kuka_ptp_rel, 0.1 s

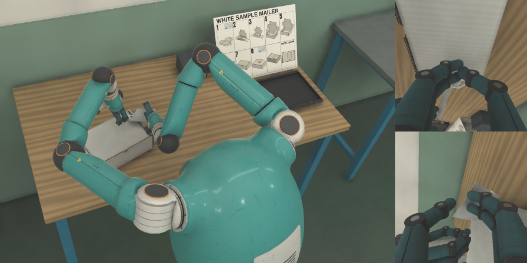R joints 129 18 -120 118 -132 101 137, 503 -43 973, 91 -28 -30, -35 -18 -92, 17, tips 0 -17 145, 12 17 147, -12 16 147. L joints 88 38 -52 79 -97 92 58, 553 50 934, 1 -21 -98, 100 4 0, 0, tips 0 3 144, 12 -5 147, -12 -6 146. Torso joints 452. Base. Camera -416 582 2123, 48 -46 -75, -61 -78 10

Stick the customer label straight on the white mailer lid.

R: PTP_REL {A1 -0.46, A2 -0.15, A3 -0.33, A4 -0.04, A5 -0.37, A6 0.12, A7 0.34}
R: GRIP(16.3)
L: PTP_REL {A1 -0.48, A2 0.10, A3 -0.15, A4 0.69, A5 -0.23, A6 -0.32, A7 0.39}
